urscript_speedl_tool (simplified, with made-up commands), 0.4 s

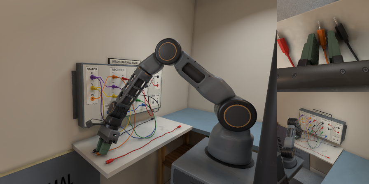R -152 359 636, -33 91 -26, -63 -1 78, 20. Base. Camera 378, 0 15 99, 100 -3 0

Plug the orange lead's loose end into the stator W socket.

speedl(in_tool([0.002, -0.001, 0.000, 0.00, 0.00, 0.00]), a=5)
rq_move(250)
set_base([0.000, 0.000, 0.000])
